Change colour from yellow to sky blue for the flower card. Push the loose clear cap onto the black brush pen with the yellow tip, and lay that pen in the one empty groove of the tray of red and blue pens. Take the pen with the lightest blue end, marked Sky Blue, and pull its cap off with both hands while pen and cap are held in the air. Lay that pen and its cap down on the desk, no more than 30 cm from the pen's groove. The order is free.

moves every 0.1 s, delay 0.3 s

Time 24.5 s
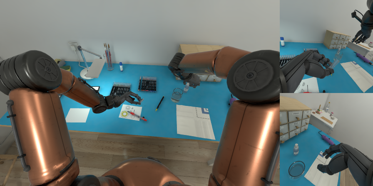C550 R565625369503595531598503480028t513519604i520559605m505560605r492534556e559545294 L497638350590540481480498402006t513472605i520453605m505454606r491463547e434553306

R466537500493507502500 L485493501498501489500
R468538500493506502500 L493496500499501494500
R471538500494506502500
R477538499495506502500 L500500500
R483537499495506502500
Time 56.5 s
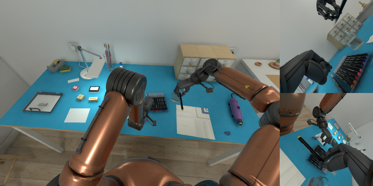C550 R555639362500600500400500508006t512528605i519546605m505547605r492536546e603584292 L517662365530577556468563429000t518463568i515462604m505463563r492466555e488568313

R457522522501497500500 L465496498503527496500e471514513
R459525522501497500500 L466497498503527497500e473517512
R463529520500498500500 L465497498504526497500e474519511
R467532517500499500500 L466496498503526496500
R476532512 L468497498503525497500e470521509
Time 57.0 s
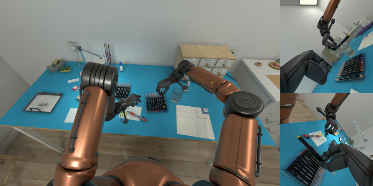C550 R532650375500600500400500499006t512528605i520546605m505547605r492536546e586594309 L499656363558571539444570455000t518463568i515462604m505463563r492466555e469569320

R484530507 L469497499503524497500e465520506
R492522503 L476497499502519498500e468515503
R497514502 L484498499501513499500e476511501
R501506502 L492498499501506499500e487505500
Le495502500
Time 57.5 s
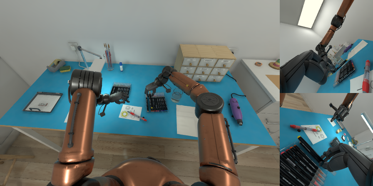C550 R517666383500600500400500497006t512528605i520546605m505547605r492536546e568607317 L483654362574566514435575486000t518463568i515462604m505463563r492466555e453580324

Rt502510497
L500500500500500500500
hold
hold
hold
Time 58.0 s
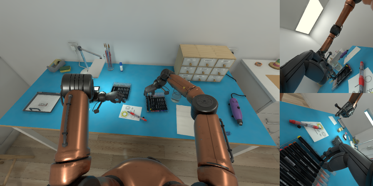C550 R516671384500600500400500497006t512528605i520546605m505547605r492536546e566609318 L476654361576564503436577498000t518463568i515462604m505463563r492466555e446582325

hold
hold
hold
R498501499503499500500
R497502498506498500500
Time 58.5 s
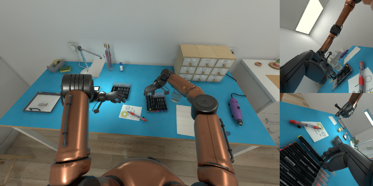C550 R516671384500600500400500497006t513528605i520547605m505547605r492536546e566609318 L476654361576564503436577498000t518463568i515462604m505463563r492466555e446582325

R498504498507498500500
R498505498505499500500
R498505499503499500500
R500505500
R500505500
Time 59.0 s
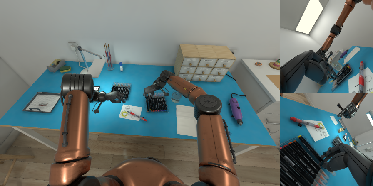C550 R515672384500600506400500496006t513528605i520547605m505547605r492536546e569609317 L476654361576564503436577498000t518463568i515462604m505463563r492466555e446582325

R500503500
hold
hold
R500500500t501508498m500496498
Rt500503499i500499499m500499499
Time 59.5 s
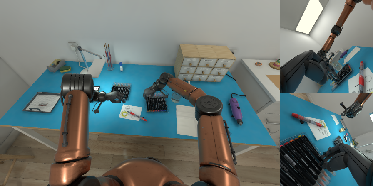C550 R514675384500600509400501494006t513528605i520547605m505547605r492536546e570610317 L476654361576564503436577498000t518463568i515462604m505463563r492466555e446582325

R500500499t500499500i500501500m500501500
R500500499t500497500i500503500m500503500
Rt500495500i500505500m500505500
Rt500494499i500507500m500508500r500499504
Rt500497499r500499505
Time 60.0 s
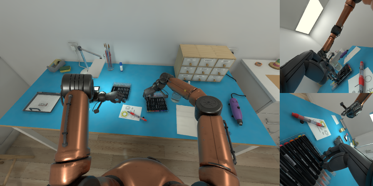C550 R514675384500600509400501494008t512527605i520547605m505547605r492536546e570610317 L476654361576564503436577498000t518463568i515462604m505463563r492466555e446582325

Rt500500499i500504501r500500506
Rt500501500m501501500r500499505
Rr500499504
R500500500
hold
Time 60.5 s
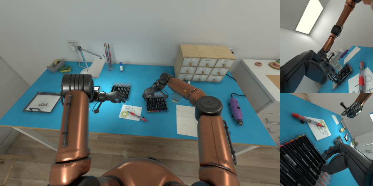C550 R514675384500600509400501494020t512522604i520554605m505555605r492535550e570610317 L476654361576564503436577498000t518463568i515462604m505463563r492466555e446582325

hold
hold
hold
R500497500
R500494500
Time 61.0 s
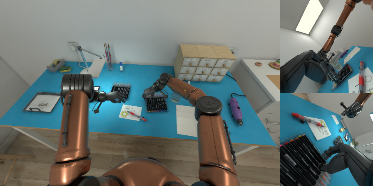C550 R514676384500600509400501494020t512522604i520555605m506556605r492534555e570610317 L476654361576564503436577498000t518463568i515462604m505463563r492466555e446582325

R500486499
R500479499
R500480500
R499485500
R500491500
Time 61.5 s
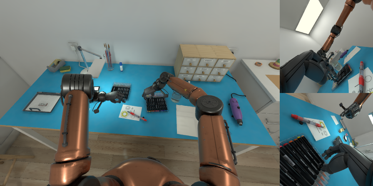C550 R514674384500600509400501494020t512523604i520555605m506556605r492534555e570608317 L476654361576564503436577498000t518463568i515462604m505463563r492466555e446582325

hold
hold
hold
hold
Li500498501
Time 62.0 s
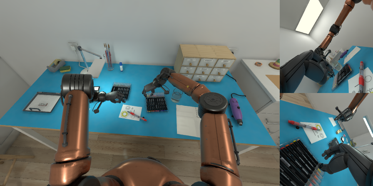C550 R514666384500600509400501494020t512523604i520555605m506556605r492534555e571604317 L476654361576564503436577498000t518463568i515462604m505463563r492466555e446582325

Lt500498504i499491502
Lt498507524i497476504
Lt496527536i497460502
Lt496543531i499460499
Lt497540515
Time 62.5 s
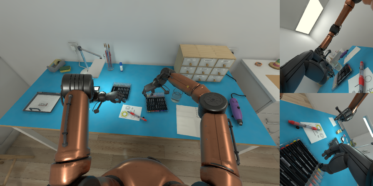C550 R514666384500600509400501494020t512523604i520555605m506556605r492534555e571604317 L476654361576564503436577498000t518463568i515460605m505463563r492466555e446582325

Lt499526501i501486497
Lt499512498i500490497
hold
hold
R501494497t500497500i500504500m500504500 Lt500496501i500501500
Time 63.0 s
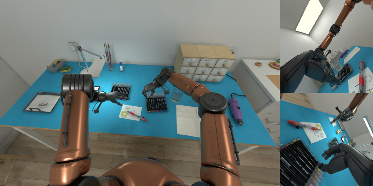C550 R514666384500600509400501494020t512523604i520555605m506556605r492534555e571604317 L476654361576564503436577498048t513502605i513420607m505463563r492466555e446582325

R504488493 L501499500t501490499i500509495
R508480487500501502500t500497500 L505499504499497502500t500487495i500511491e497495498
R513473482500501504500 L510500510499494503500t500487489i500509489e496491496
R520469477500502508500 L517500518498489506500t499489488i500508489
R525469475499503512500 L524500526496484509500t500489491i500510494
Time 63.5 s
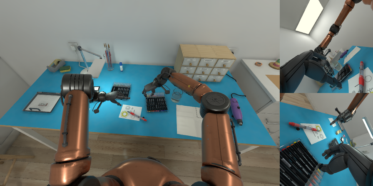C550 R515664382500600510400501494025t512521604i520558605m506558605r492534555e573602316 L477654361576564503436577498053t513506604i513418606m505463563r492466555e446582325

R531472473499504516500 L532500532495480511500t500492497i500503499
R534475473500504518500e547510463 L536500535494478511500t500499500i500500499m500500499r500500499
R534476473499504519500e544524459 L537500535492477511500t501496499i501504499m500500499r499500500
R534476473499504520500e538533458 L538501534491477510500t501498498i501505497
R535476474499505520500e531536459 L540502532491477510500t500495498i501507498m500500498r500499498
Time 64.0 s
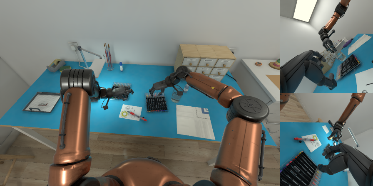C550 R526648370483598510401483499027t512519604i520559606m506560605r492534555e595596303 L487654373565574515429567477026t513487592i513435593m505463563r492466555e451575323

R535476474499505519500e524541458 L541502530490477509500t500495498i501506498m500500497r500500497
R534476473499505519500e517542460 L542501526489476508500t500502500i500500501m500500501r500500501
R533477473499504519500e511539462 L543501522488475507500t501500500i500501500m500500501r500500501
R531479475500504518500e505537467 L544503517487475506500t500501501i499497501m500500503r500500502
R527482479500504516500e502530472 L544505513487476504500m500500501
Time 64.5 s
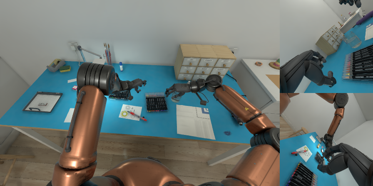C550 R544634355450586512414449508027t512519604i520559606m506560605r492534555e614613279 L507656391541588523437546438019t513483590i514440590m505463560r491466553e470568319

R519486485499502512500e498524482 L544510508487476503500
R512491490499501508500e496520491 L543515504486476502500
R505496495e497512496 L538521501487478501500
L530526499489481500500
L520527499492485499500
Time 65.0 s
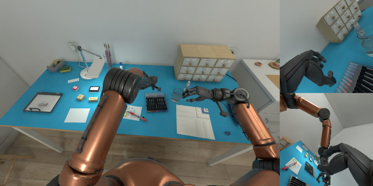C550 R558623344429568517433427513027t512519604i520559606m506560605r492534555e617631263 L528659399524596516465524409019t514483591i514439591m505464562r491466555e489572315

R500500500500500500500 L510526500494489499500
L503520500496493500500
L500513500498496500500
L500506500
hold
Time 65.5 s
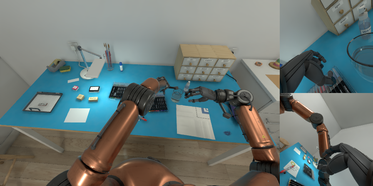C550 R560621342425565517437424514027t512519604i520559606m506560605r492534555e616634262 L545673399520598502501502400020t513483591i514438591m505464562r491466555e499590315

hold
hold
hold
hold
L500499500
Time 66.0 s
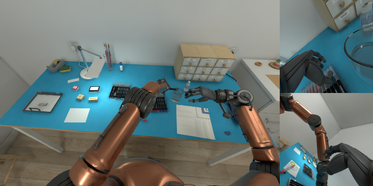C550 R561621342425564517437424514027t512519604i520559606m506560605r492534555e616634262 L545676399520598501505500400020t513483591i514438591m505464562r491466555e500594316

hold
hold
hold
L500500499
L500501498
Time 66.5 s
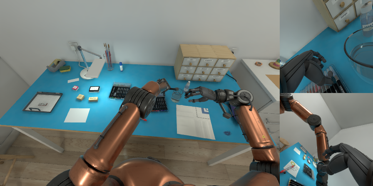C550 R561621342425564517437424514027t512519604i520559606m506560605r492534555e616634262 L545676399520598501505500400020t513483591i514438591m505464562r491466555e500593316

L500502497
L499503497
L499504498
L500505499
L500505499
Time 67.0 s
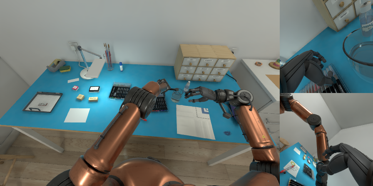C550 R561621342425564517437424514027t512519604i520559606m506560605r492534555e616634262 L545677398520598501504500400020t513483591i514438591m505464562r491466555e501593315

L500504500
L500504500
L499505499
L499505499
L500504500
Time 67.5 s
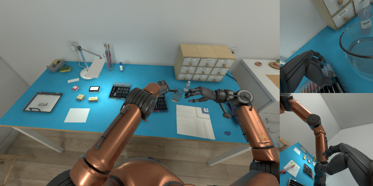C550 R561621342425564517437424514027t512519604i520559606m506560605r492534555e616634262 L545679397520598501504500400020t513483591i514438591m505464562r491466555e501595315

L500499500
L499499499
hold
hold
L500500500
